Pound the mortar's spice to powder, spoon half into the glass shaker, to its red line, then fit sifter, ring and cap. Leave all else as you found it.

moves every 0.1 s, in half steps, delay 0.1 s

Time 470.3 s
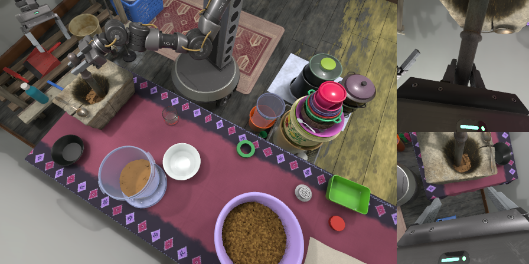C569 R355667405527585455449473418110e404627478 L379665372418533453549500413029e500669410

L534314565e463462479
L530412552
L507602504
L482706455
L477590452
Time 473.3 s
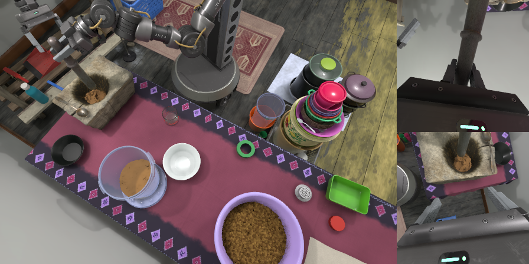C569 R355667405527585455449473418110e404627478 L378641370418535454549501413029e492659405

hold
hold
hold
hold
hold
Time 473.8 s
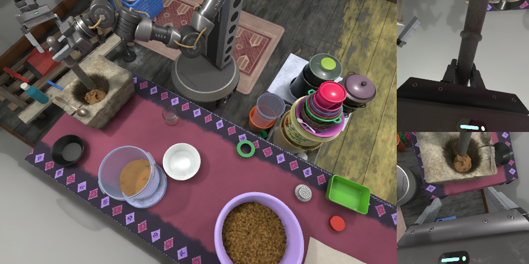C569 R355667405527585455449473418110e404627478 L378640370418535454549500413029e491659405

hold
L452496500498498501490
L412522495
L449628501e484502519
L525708510e556568524
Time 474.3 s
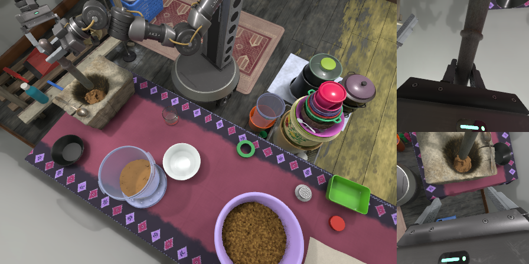C569 R355666405527585455449473418110e404627478 L369642369419534453550500413029e485654406

L562574506e553546498
L543350499e491470473
L517310495e461444471
L511412501
L523620508
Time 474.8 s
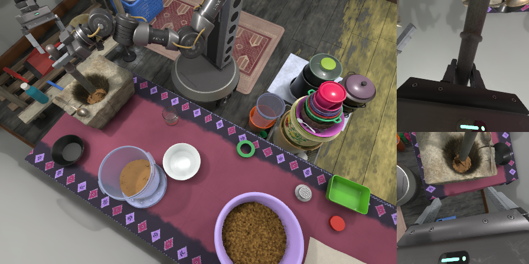C569 R355667405527585455449473418110e404627477 L374642368418534453550500413029e489657404

L539716500501500502500
L530584473
L499350449
L480308439
L479406460
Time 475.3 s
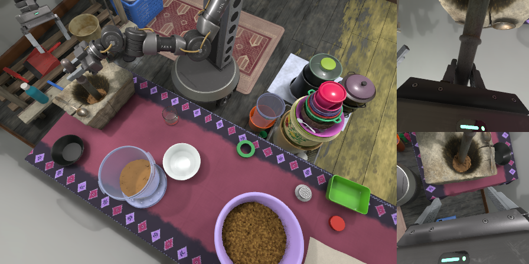C569 R355667405527585455449473418110e404627478 L377655363419535454550501413029e495662404

L502608508e518526512
L524700543e552574538
L532572549e530542521
L526350526e477468483
L519300507
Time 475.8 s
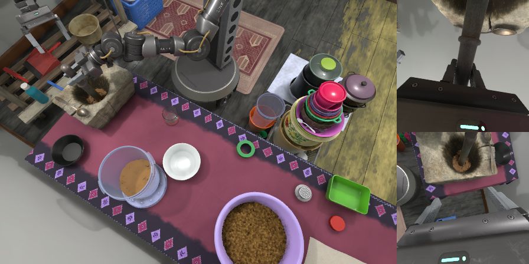C569 R355667405527585455449473418110e404627478 L377665365418534454549502413029e497665406

L516410512
L515618527
L520716528
L536580505
L548344469
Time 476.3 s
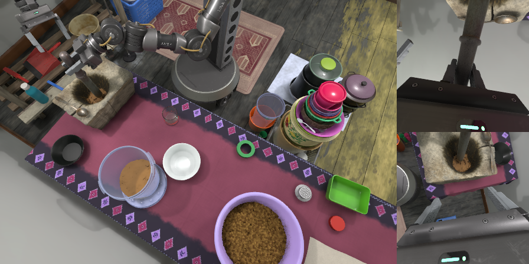C569 R355667405527585455449473418110e404627478 L380664368418535454549501413029e500666406

L553302449e474444449
L542404462
L503606503
L470698533
L469570548
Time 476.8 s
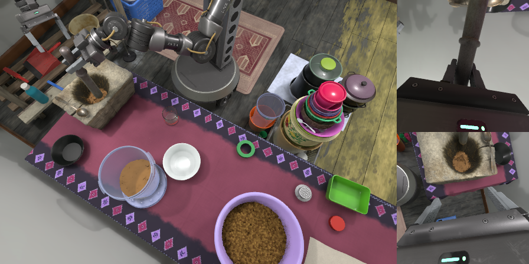C569 R355666406527585455449473418110e404627478 L387648361418534454550501413029e502664401

L494346531
L508294514
L509400518
L495616526
L483718529
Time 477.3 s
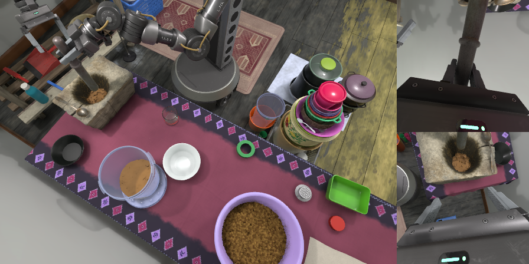C569 R355666406527585455449473418110e404627478 L384642368419536454550500413029e496662404

L510608528
L543366522
L567292519e480468470
L567354519
L531526508
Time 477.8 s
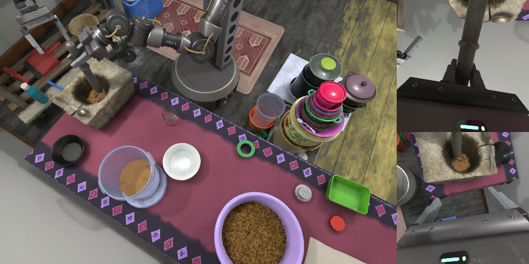C569 R355667405527585455449473418110e404627478 L387646373419535454550501413029e501666405

L473668491
L448674485
L462478498
L484296510
L501298518
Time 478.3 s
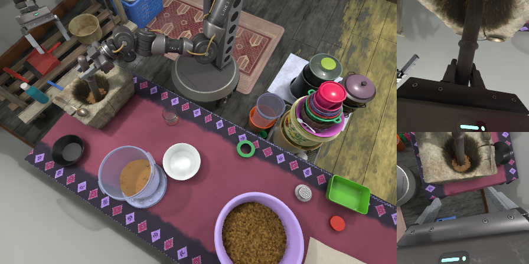C569 R354668405527585455449473418110e404627478 L384665372419535454550501413029e504670407

L498462517
L475650500
L467716494
L489558520e501508510
L513332557e456458483
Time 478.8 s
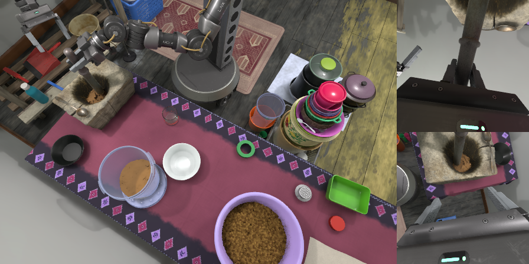C569 R355667405527585455449473418110e404627478 L379666373419535454550501413029e500668409

L523298577e452454482
L523392564
L507588511
L490702453
L487600445e514512505
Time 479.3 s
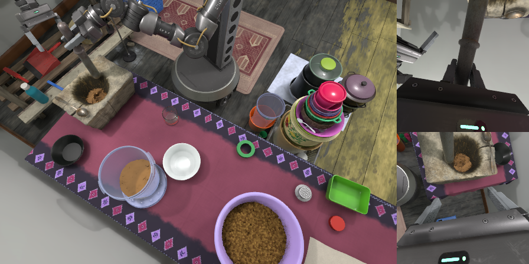C569 R355666406527585455449472418110e404627478 L382646384418533453550500413029e496664406

L489368474e450448476
L489286505
L497380511
L496594493
L488716464
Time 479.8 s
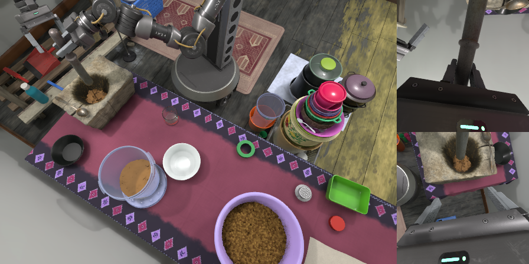C569 R355666406527585455449473418110e404627477 L378642377419536454550500413029e492660405

L480608480
L465366524e431440491
L455292564
L464376559
L501586518
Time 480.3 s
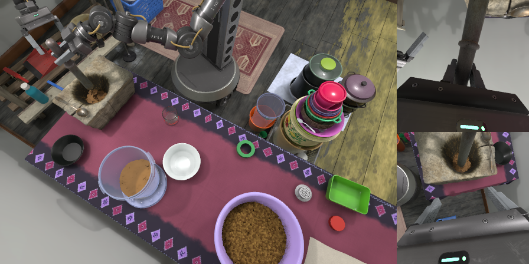C569 R355667405527585455449473418110e404627477 L371645376419535453550500413029e488657406

L536702465
L547592450e551534488
L524364473e485462467
L502282499
L505380505
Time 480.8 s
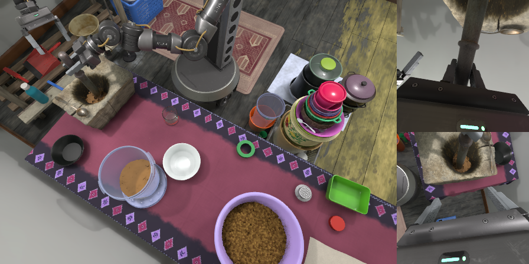C569 R355667404527585456449473418110e404627477 L374657372419535454550500413029e493661405

L516596491
L529718469
L534602472
L524354496e478460473
L514284513e451436465
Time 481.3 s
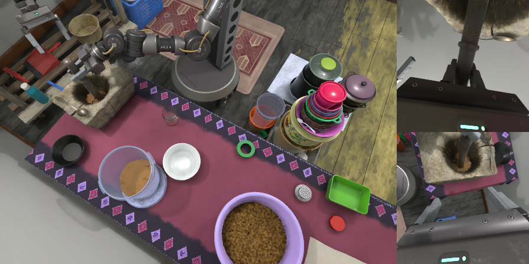C569 R355667405527585455449473418110e404627478 L377667369418535454550501413029e498666406

L507362517
L506472509
hold
hold
hold
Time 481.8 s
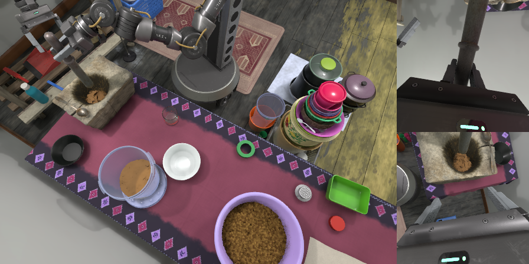C569 R355667405527585455449473418110e404627478 L378641370419535454550500413029e493658402

hold
L452490492
L414520471
L446630483
L524710512
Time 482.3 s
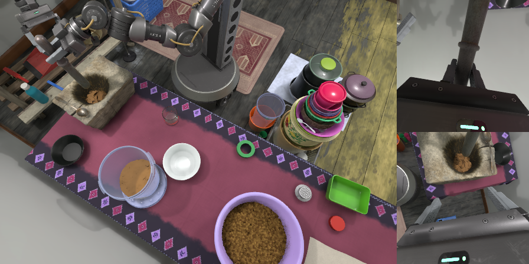C569 R355666405527585455449473418110e404627478 L369641367418534454550501413029e486653403

L561572521
L545342507e492470471
L518288497e461436463
L513414503
L522626511
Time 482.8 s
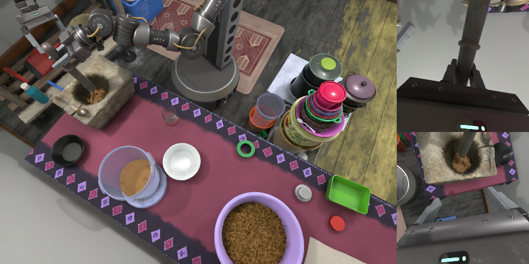C569 R355666405527585455449473418110e404627477 L375641367418534453550501413029e490656402

L534720503
L532582479
L511346449e464436458
L496296439
L492404456
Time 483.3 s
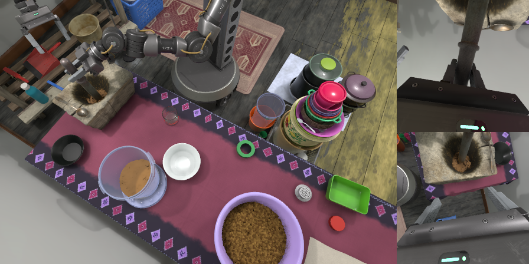C569 R355667405527585455449473418110e404627478 L378656363418535454550501413029e497661402

L500608506
L510698545
L517568557
L519342532
L517290510
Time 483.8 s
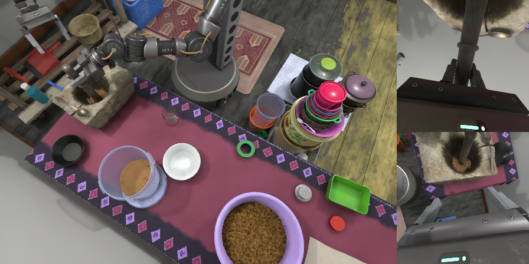C569 R355667405527585455449473418110e404627478 L378667364418535454549502413029e499665405

L516406514e479472485
L513618525
L512714530
L532580512
L551346482
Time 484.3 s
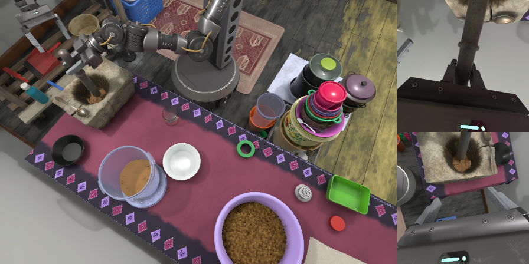C569 R355667405527585455449473418110e404627478 L380664368419535454550501413029e501666404

L562292463e482452455
L552402471
L508596498
L463706522
L458598538
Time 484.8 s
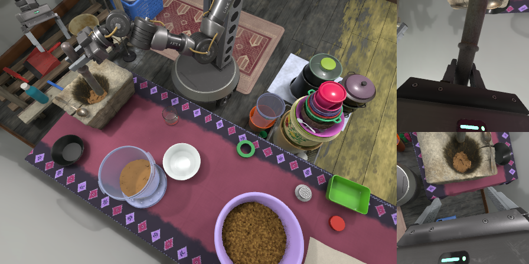C569 R356666406527585455449473418110e404627478 L390648363418535454550501413029e504664400

L484366531
L507278517
L511366520
L496578522
L473720522
